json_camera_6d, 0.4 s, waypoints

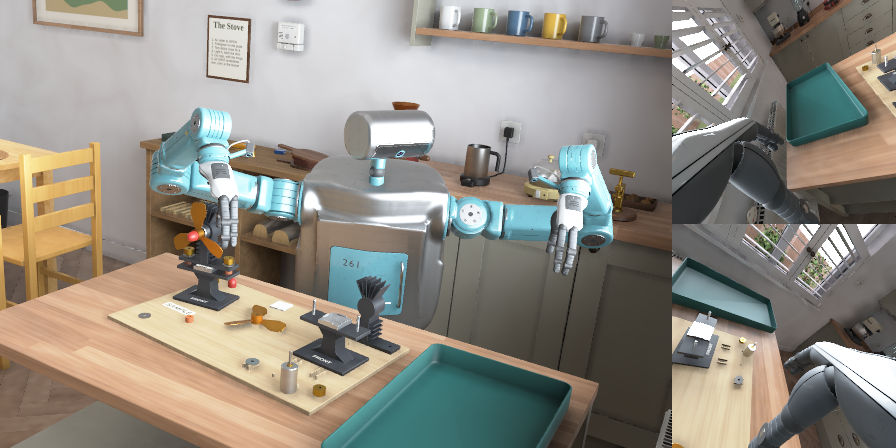R -223 15 1441, -7 95 29, 32 30 -90, 96, tips 15 -12 123, 21 106 124, 4 106 125. L 465 72 1527, -18 93 32, 11 -30 95, 96, tips 15 12 123, 21 -106 124, 4 -106 125. Base. Camera 707, 7 -95 -29
{"right": {"position": [-0.223, 0.015, 1.441], "rotation": [0.944, -0.028, 0.329, 0.322, 0.297, -0.899], "gripper": 0.096, "thumb": [0.015, -0.012, 0.123], "index": [0.021, 0.106, 0.124], "middle": [0.004, 0.106, 0.125]}, "left": {"position": [0.465, 0.072, 1.527], "rotation": [-0.979, -0.201, 0.044, 0.105, -0.303, 0.947], "gripper": 0.096, "thumb": [0.015, 0.012, 0.123], "index": [0.021, -0.106, 0.124], "middle": [0.004, -0.106, 0.125]}, "base": [0.000, 0.000, 0.000]}

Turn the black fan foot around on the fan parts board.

{"right": {"position": [-0.223, 0.015, 1.441], "rotation": [0.944, -0.029, 0.328, 0.322, 0.297, -0.899], "gripper": 0.096, "thumb": [0.015, -0.012, 0.123], "index": [0.021, 0.106, 0.124], "middle": [0.004, 0.106, 0.125]}, "left": {"position": [0.325, 0.152, 1.501], "rotation": [-0.919, -0.272, 0.286, 0.355, -0.257, 0.899], "gripper": 0.096, "thumb": [0.015, 0.012, 0.123], "index": [0.021, -0.106, 0.124], "middle": [0.004, -0.106, 0.125]}, "base": [0.000, 0.000, 0.000]}
